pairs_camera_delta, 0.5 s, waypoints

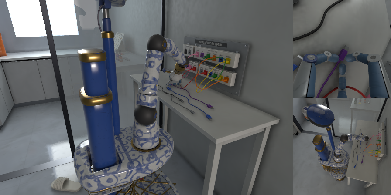R 184 -101 1350, -18 50 85, 70 -54 47, 19, tips 0 -17 132, 16 9 133, -15 9 133. Base. Camera 443, -1 -92 -39

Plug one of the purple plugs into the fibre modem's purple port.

position x=-3 y=+2 z=+4 rotation rx=+0.1 ry=+0.0 rz=+0.0 thumb thumb_x=+0 thumb_y=+0 thumb_z=+0 index index_x=+0 index_y=+0 index_z=+0 middle middle_x=+0 middle_y=+0 middle_z=+0 | base forward=+0 left=+0 turn_left=+0.0
